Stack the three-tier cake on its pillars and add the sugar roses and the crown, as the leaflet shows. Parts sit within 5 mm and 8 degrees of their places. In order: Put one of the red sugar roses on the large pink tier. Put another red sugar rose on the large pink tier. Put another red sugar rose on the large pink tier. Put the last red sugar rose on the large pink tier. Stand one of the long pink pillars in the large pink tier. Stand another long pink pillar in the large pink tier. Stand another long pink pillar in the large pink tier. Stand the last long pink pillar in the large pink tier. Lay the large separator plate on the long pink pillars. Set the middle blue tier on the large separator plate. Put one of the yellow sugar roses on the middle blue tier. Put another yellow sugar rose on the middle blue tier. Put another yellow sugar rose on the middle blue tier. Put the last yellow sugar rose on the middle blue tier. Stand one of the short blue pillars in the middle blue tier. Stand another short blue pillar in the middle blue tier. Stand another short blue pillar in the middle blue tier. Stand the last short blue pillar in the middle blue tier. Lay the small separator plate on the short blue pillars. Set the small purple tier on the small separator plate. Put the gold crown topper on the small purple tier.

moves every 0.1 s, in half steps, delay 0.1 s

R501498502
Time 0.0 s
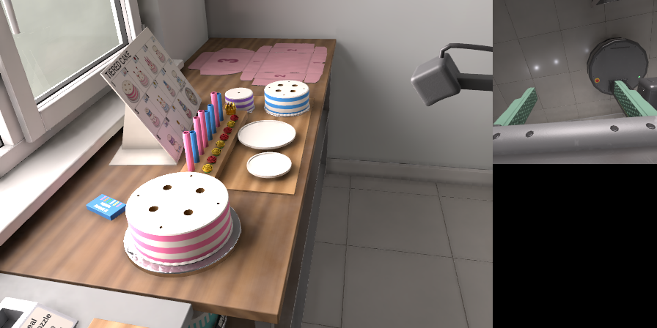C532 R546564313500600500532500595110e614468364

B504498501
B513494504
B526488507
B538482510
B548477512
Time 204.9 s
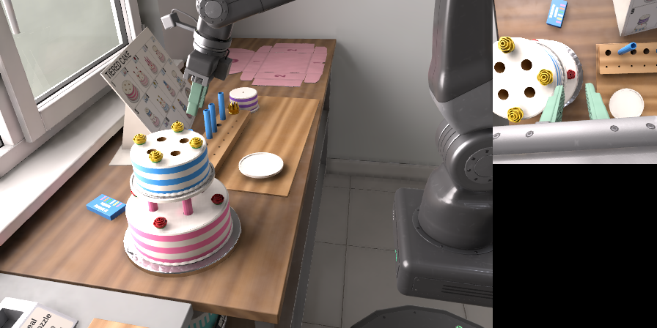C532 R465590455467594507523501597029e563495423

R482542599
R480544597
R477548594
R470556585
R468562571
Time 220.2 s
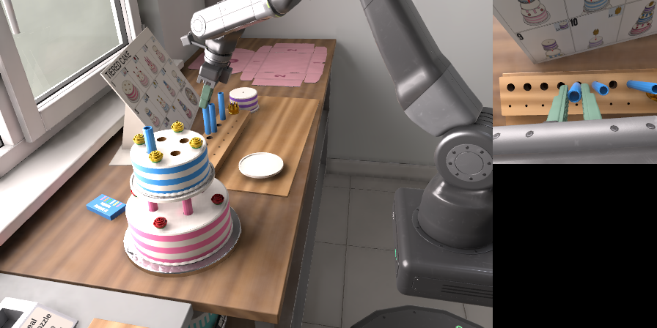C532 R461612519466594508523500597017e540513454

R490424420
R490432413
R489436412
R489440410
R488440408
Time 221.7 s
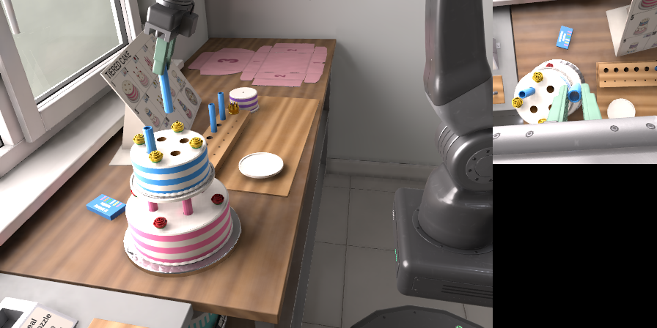C532 R451566449466594508523500597017e559497421

R493498440
R496524466
R500536485
R501526498
hold
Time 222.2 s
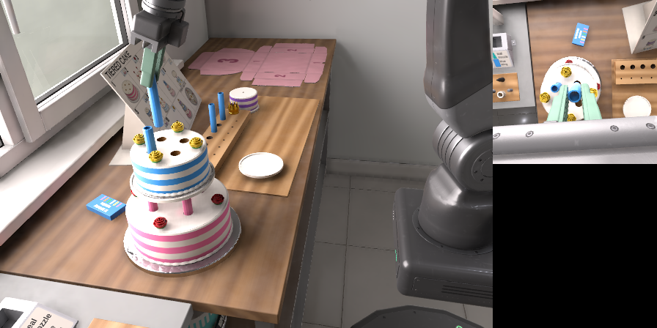C532 R449567435466594508523500597017e559497417

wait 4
R502500501
hold
R502498501
hold
R502498501
R502500501
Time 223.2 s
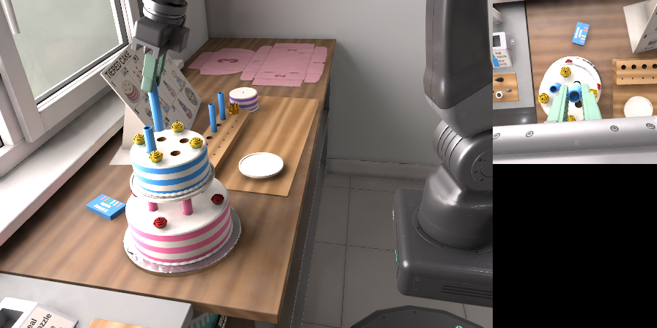C532 R449569435466594508523500597017e559497417

R502510501
R502522501
R502526501
R502526501
R502530501
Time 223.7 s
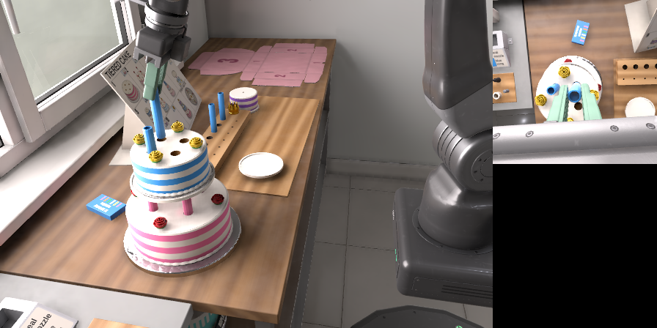C532 R449573436466594508523500597017e558497417

R502538501
R502550501
R502556499
R502548499
R502534499
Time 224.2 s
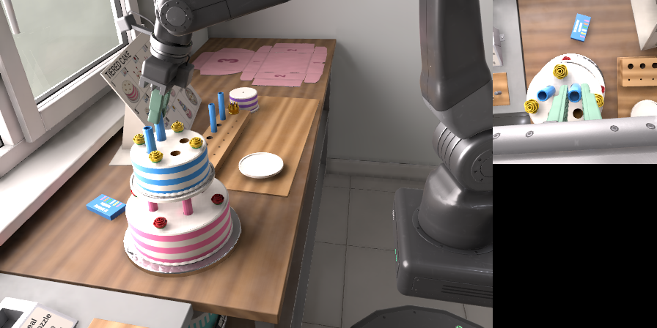C532 R449586436466594508523500597017e555498417

R504516501
hold
R502500501
hold
hold
R502500499500500500513
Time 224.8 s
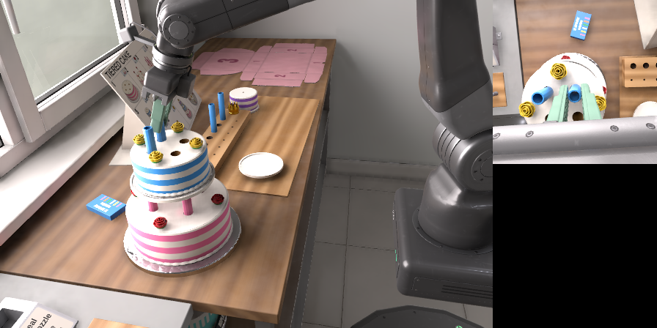C532 R449589436466594508523500597017e553499417

hold
hold
hold
hold
hold
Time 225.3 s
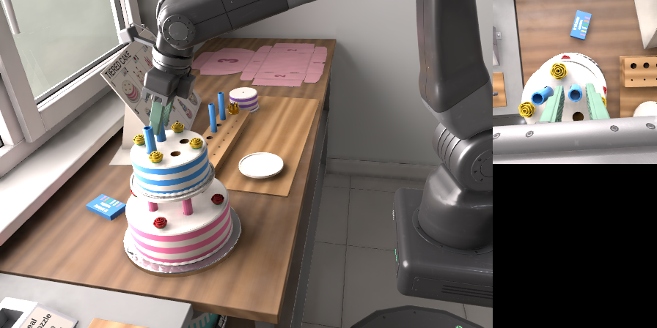C532 R449590436466594508523500597030e553499417

hold
hold
R502494501
R502478501
R502460501
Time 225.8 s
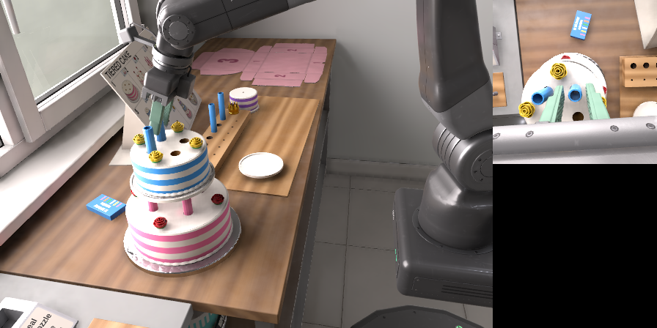C532 R449589436466594508523500597030e554499417

R504448507
R506446521
R510464551
R514488579
R517508597
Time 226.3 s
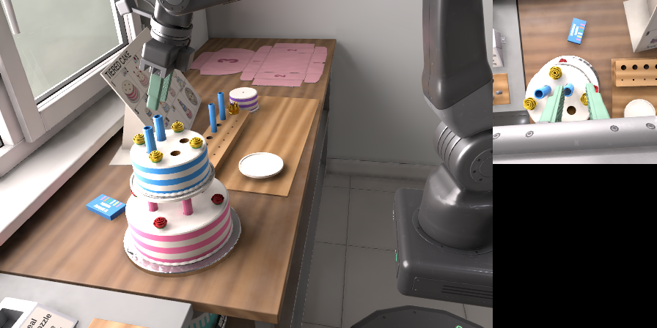C532 R450578441466594508523500597030e557497419

R518520601
R518526601
R518526599
R518528599
R517530597
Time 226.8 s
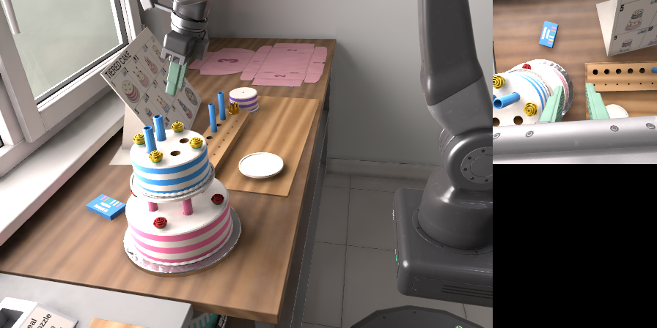C532 R455584470466594507523500597030e553499430

R517530597
R517530597
R519532596
R519534596
R519536596
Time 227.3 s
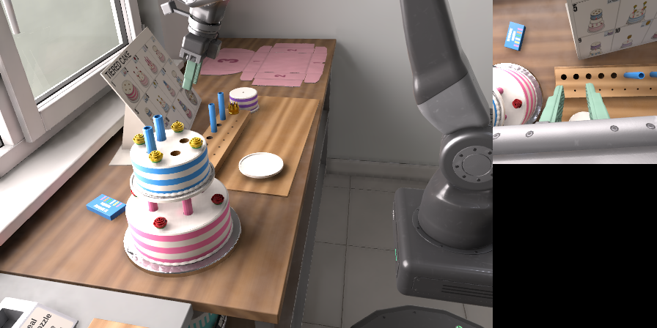C532 R459593497466594507523500597030e547504442

R517536595
R516538593
R516542591
R515550583
R514558571
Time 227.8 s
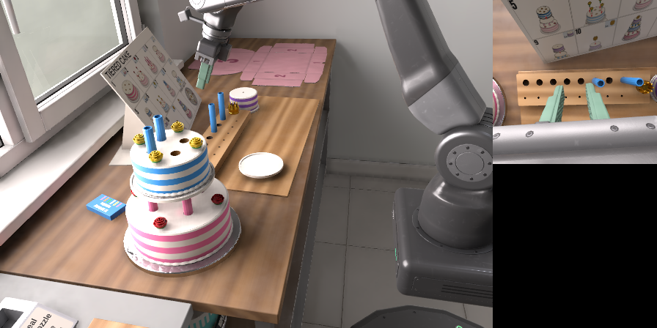C532 R463603520466594507523500597030e542511454

R508556543
R504546515
R502524501
hold
hold
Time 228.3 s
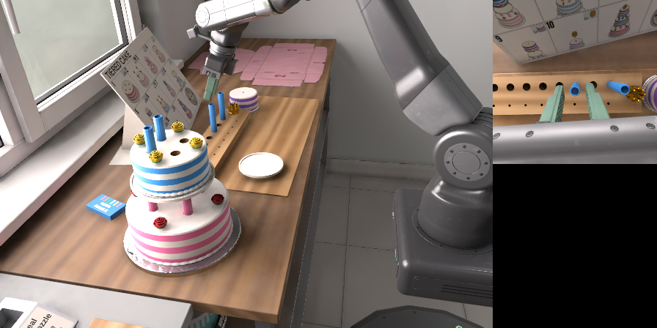C532 R465616531466594508523500597030e538518463

hold
hold
hold
R498496494
hold
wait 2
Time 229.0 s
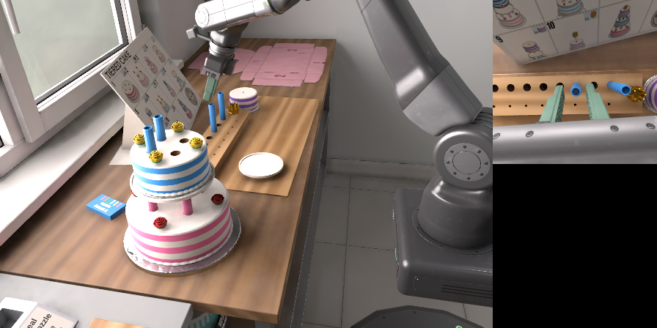C532 R464616531466594508523500597030e538518463

R503516497
R503534497
R501544498
R502542499
R501532498
R501518498
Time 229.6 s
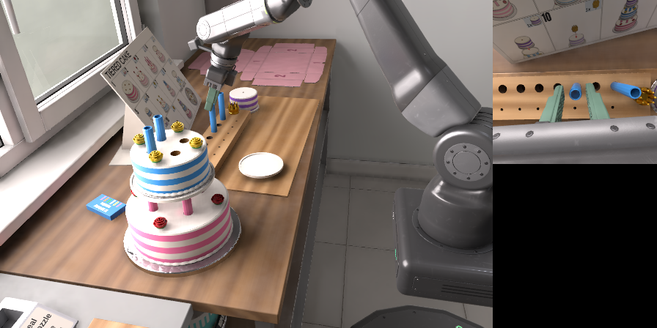C532 R464624531466594508523500597030e535521465

R501506498
hold
hold
R501498498500500500483
hold
hold
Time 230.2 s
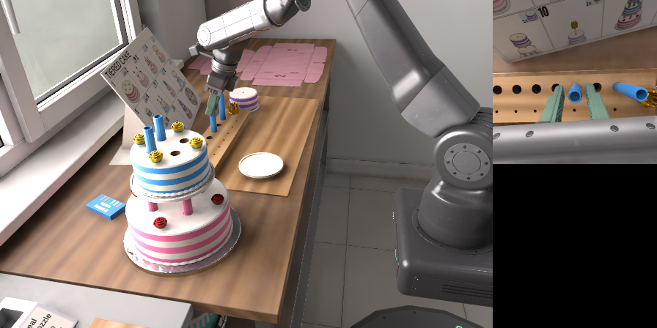C532 R464627531466594508523500597029e535522465

hold
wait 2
R502498499502500499494
hold
R501498498500500500500
hold
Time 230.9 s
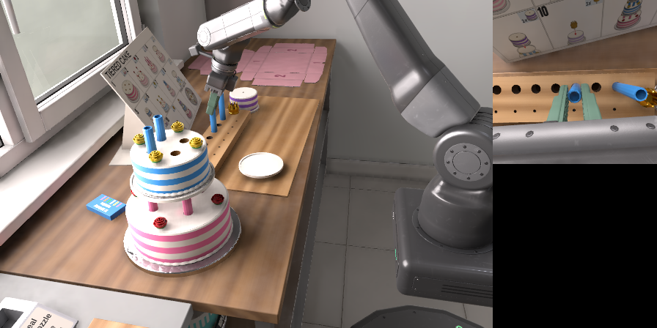C532 R464627531467594508523500597017e535522465

hold
R501478498
R501456498
R504436493
R508426485
R516424460
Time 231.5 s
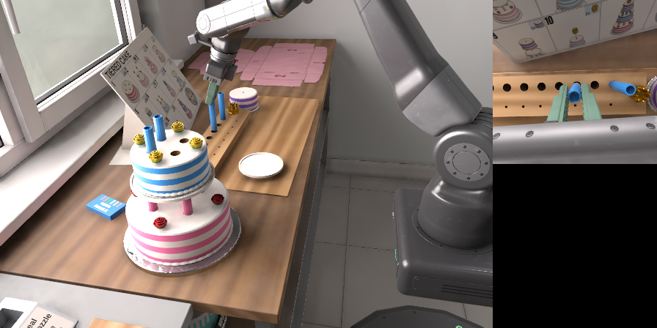C532 R465615529466594508523500597017e539517462

R519428434
R517434414
R514442409
R509446406
R506448405
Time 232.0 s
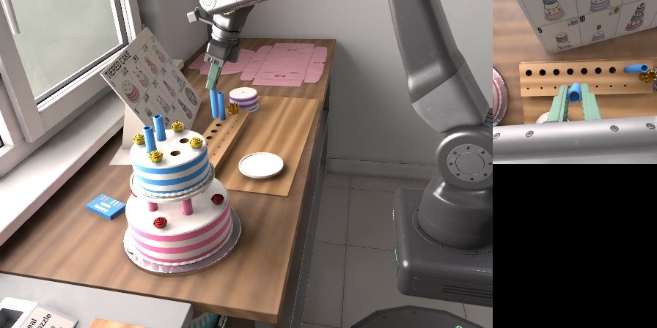C532 R469600511466594508523500597017e548506449

R504450403
R504452403
R502452404
R499452402
R497452403
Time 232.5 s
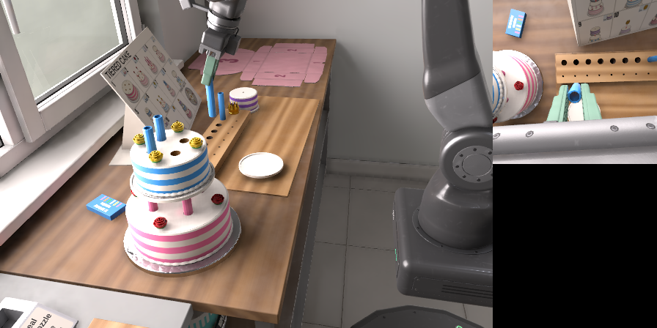C532 R469587485467594508523499597017e559498434

R495454404
R495454404
R493454402
R491456403
R489456403
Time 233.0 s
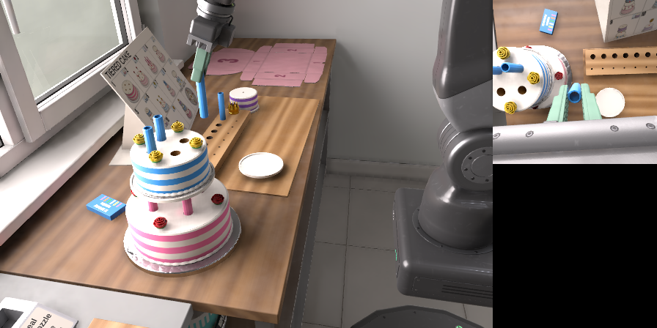C532 R467574459467594508523499597017e569494423

R487458404
R485460402
R481462404
R478468407
R475486420
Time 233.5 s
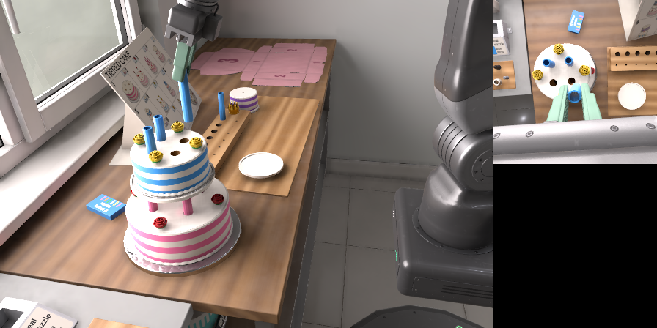C532 R463564433467594508523499597017e573493417

R474506439
R482526466
R490534488
R498524501
hold
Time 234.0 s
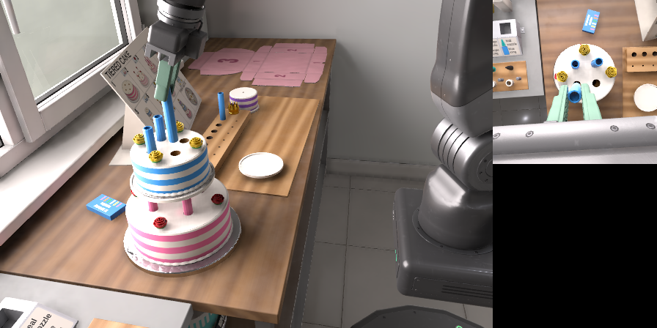C532 R458568421467594508523500597017e568494414

R502500501
hold
hold
hold
R502498501
R503500503
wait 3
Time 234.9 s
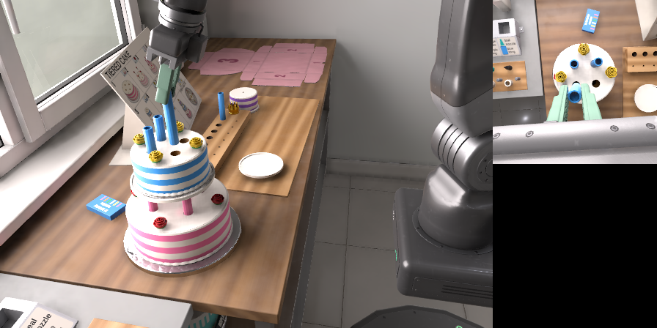C532 R458569422467594508523500597017e568494414

R502510499
R502520499
R502524499499500498500
R502526501
R501532502
R502538501
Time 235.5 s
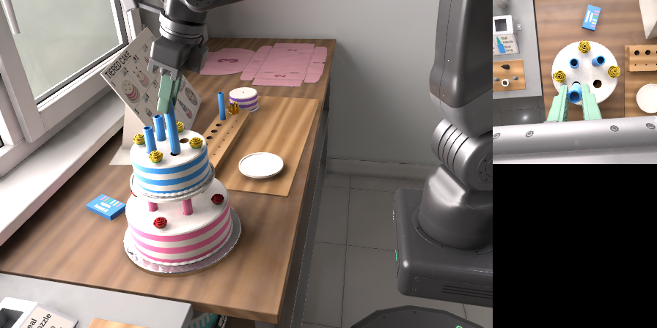C532 R458574422467594508523500597017e566495414

R502550501
R502556499
R502548499
R504534501
R504518501
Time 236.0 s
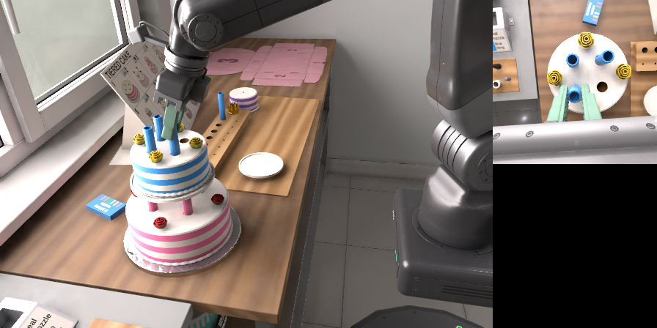C532 R458588422467594508523500597017e561496413

hold
hold
hold
R502498499500500500513
hold
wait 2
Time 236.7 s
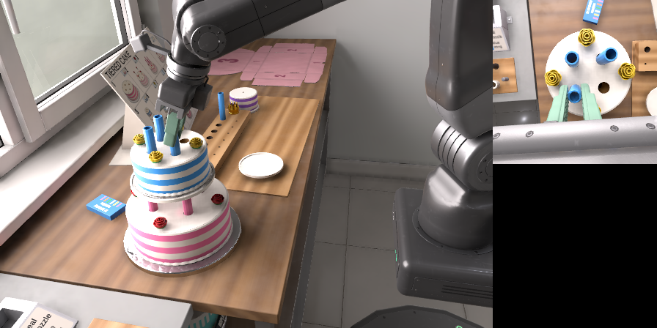C532 R458589422467594508523500597017e561496413

hold
hold
hold
hold
R502478501
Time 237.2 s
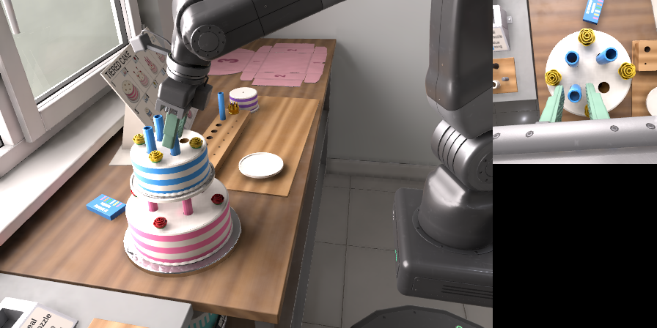C532 R458589422467594508523500597030e561496413

R501456504
R503436512
R503428526
R506444559
R511472588
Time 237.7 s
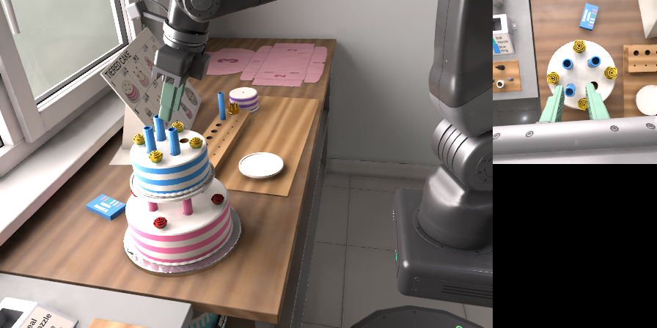C532 R458575428467594508523500597030e566495416

R512494607
R513508611
R512516609
R512520609
R512522609
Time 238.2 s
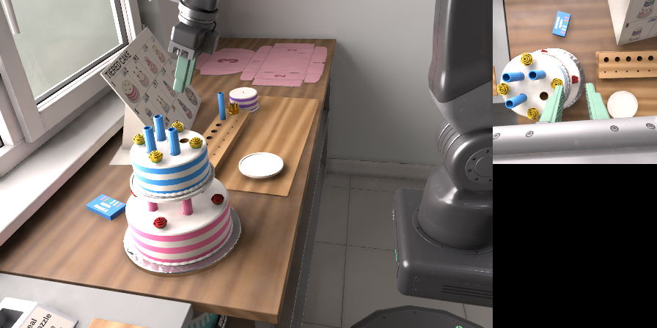C532 R461577457467594507523500597030e564495423

R512526609
R512526607
R512528607
R513528604
R511530605
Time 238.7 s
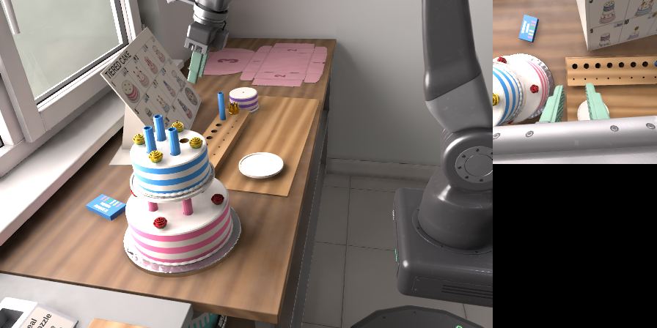C532 R464584484467594507523500597030e558498431

R511530605
R513532604
R513532604
R513534604
R512534602
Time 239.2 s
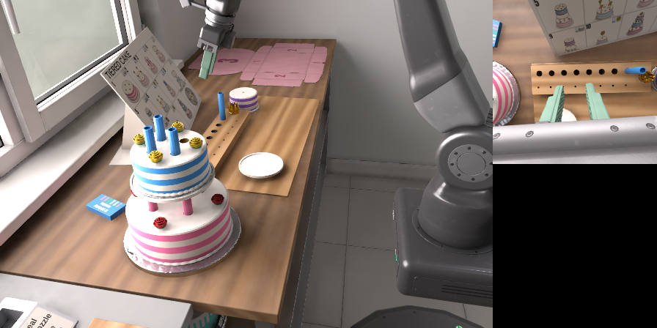C532 R467594515467594507523500597030e548506449

R512536601
R510538601
R511542599
R512550592
R510556580
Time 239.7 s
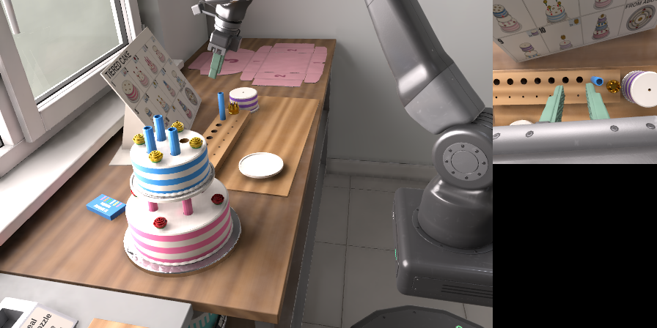C532 R470605543467594507523500597030e541519468

R507556552
R502548522
R501526504
hold
hold
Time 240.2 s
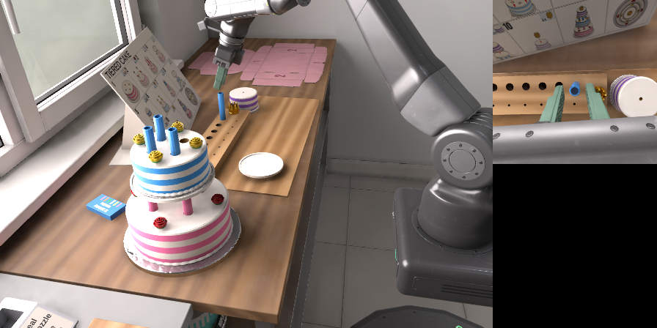C532 R470616550467594508523500597030e538525474

hold
hold
hold
R501498496
R500498494
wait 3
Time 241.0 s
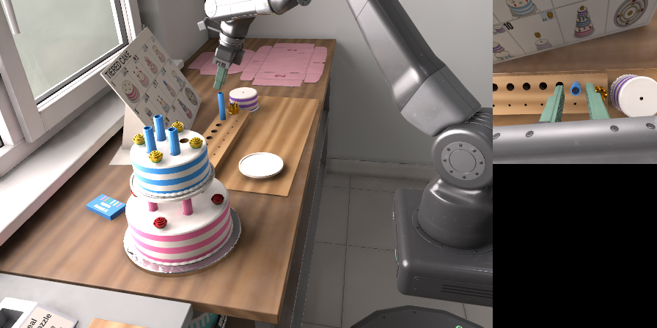C532 R470616550467594508523500597030e538525474

R501514498
R501532498
R501544498
R502542499501500502500
R501532498
R501518498
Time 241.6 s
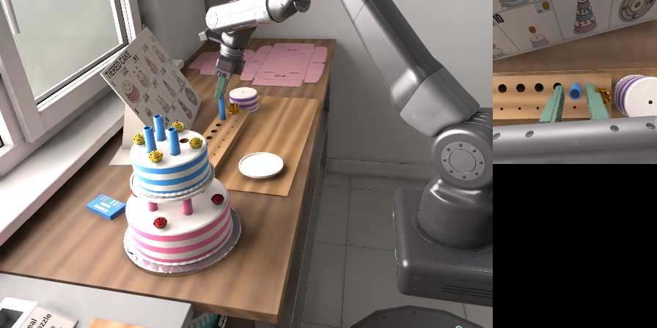C532 R470624550467594508523500597030e536528476

hold
R501500498
hold
hold
R501498498500500500483
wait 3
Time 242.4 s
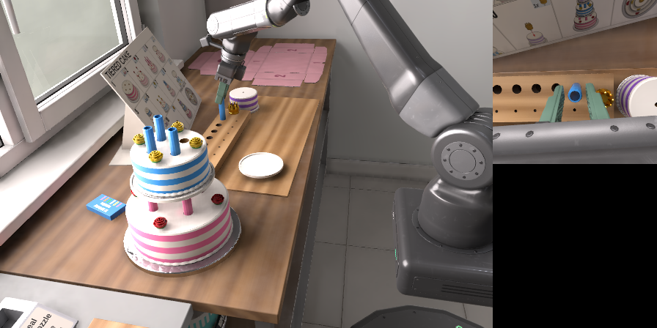C532 R470627550467594508523500597030e536529476

hold
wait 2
R502496499500500500494
hold
R501498498
hold
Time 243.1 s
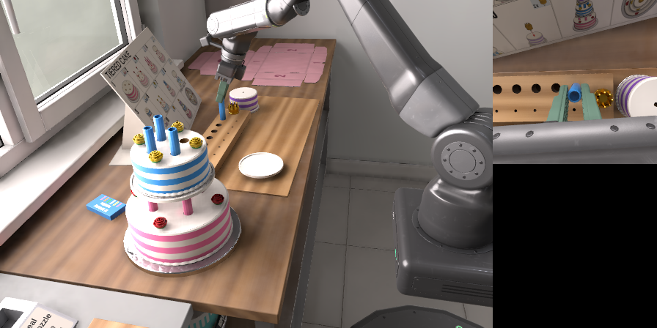C532 R470627550467594507523500597017e536529477

R501494498
R501476498
R501456498
R500434494
R499424482
R498420455
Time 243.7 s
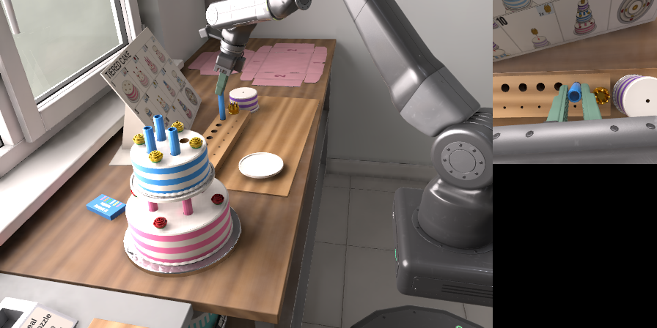C532 R470617549467594508523500597017e539524473

R496426426
R495434410
R494442404
R493446402
R494448400
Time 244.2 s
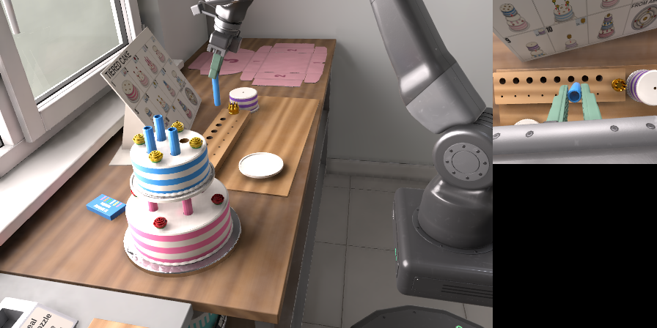C532 R468600531467594508523500597017e544512459

R494450398
R494452398
R492452398
R492452398500500500500
R494454398
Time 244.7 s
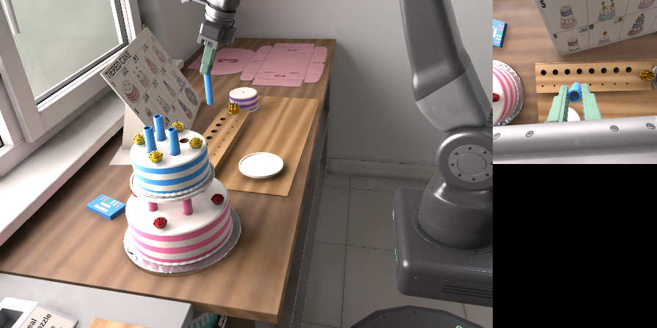C532 R466586501467594508523500597017e554501439

R494454398
R494454398
R494456398
R494456398
R494458398
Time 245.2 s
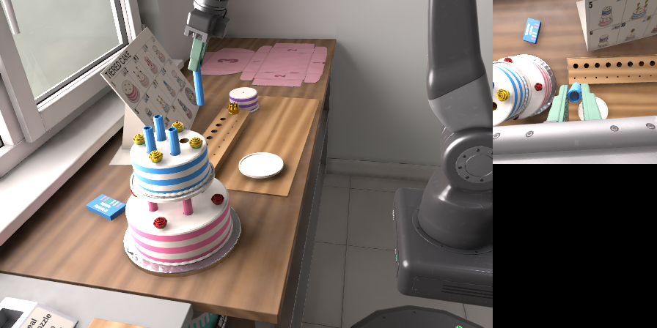C532 R464574474467594508523500597017e564496427

R494458398
R493460396
R493464396
R494470398
R493484410
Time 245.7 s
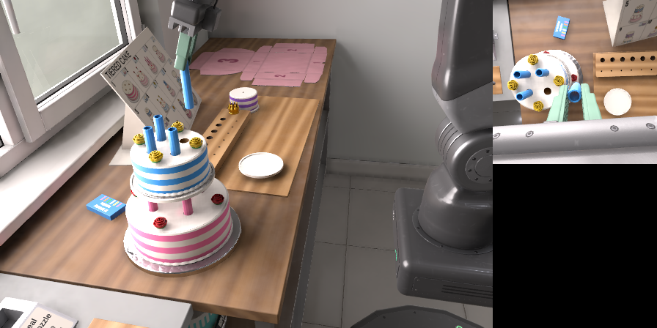C532 R462564446467594509523499597017e570494419

R496502428
R498524457
R499536482
R501528498
hold
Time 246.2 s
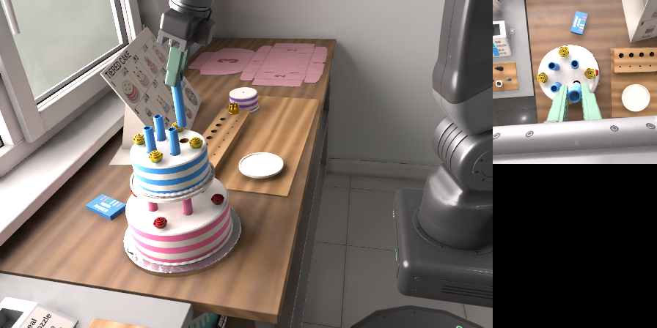C532 R461568433467594508523500597017e570494417

hold
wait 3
R501500502
R501500504
hold
hold
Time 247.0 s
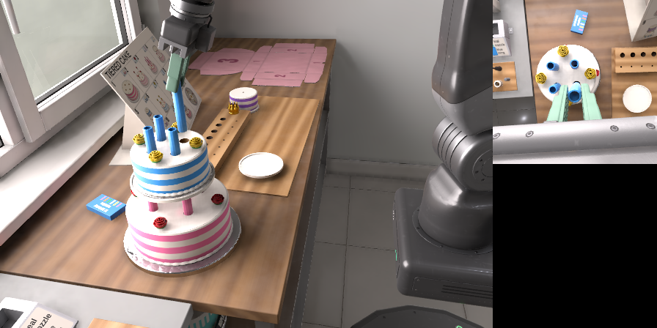C532 R461569433467594508523500597017e570494417

hold
R502512499
R502524499
R502528499
R502526499
R502530499
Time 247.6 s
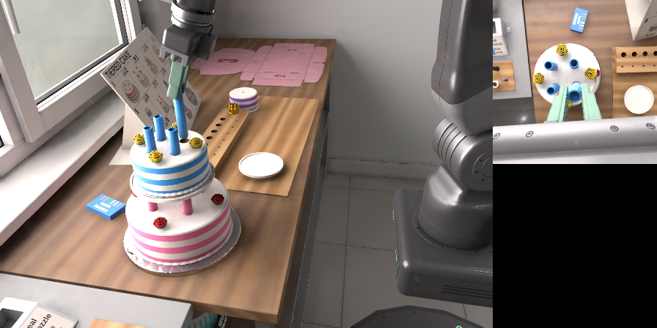C532 R461573433467594508523500597017e568494417

R502538499
R502550501
R502556501
R502548499
R502534499
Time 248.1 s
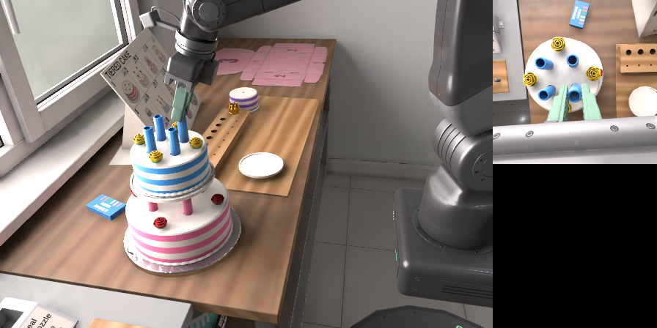C532 R461586433467594508523500597017e564495417

R502518499
hold
hold
hold
R502498501500500500513
hold
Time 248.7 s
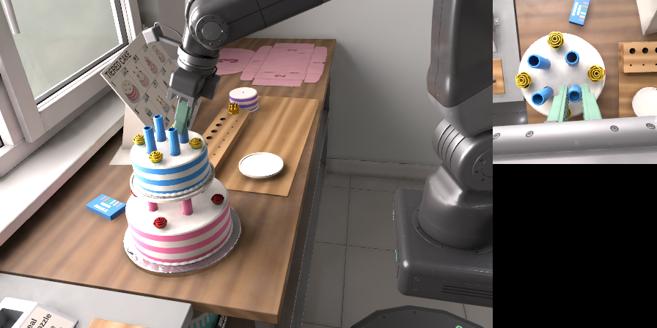C532 R461589433467594508523500597017e563495416

hold
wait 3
R502500499
hold
R502492499
R502480499
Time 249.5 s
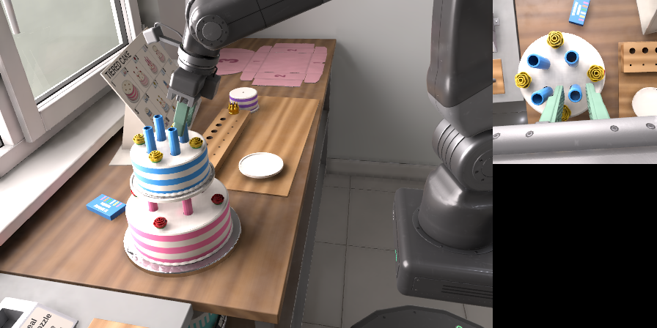C532 R461589433467594508523500597030e563495417

R502468499
R502458499
R502462501
R502480501
hold
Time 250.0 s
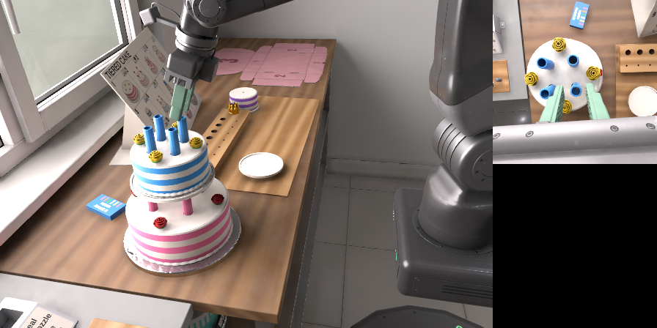C532 R461581433467594508523500597030e566495417

hold
hold
R506482500499500498530
R514468504
R530476518499500496500
R545500535498500494500
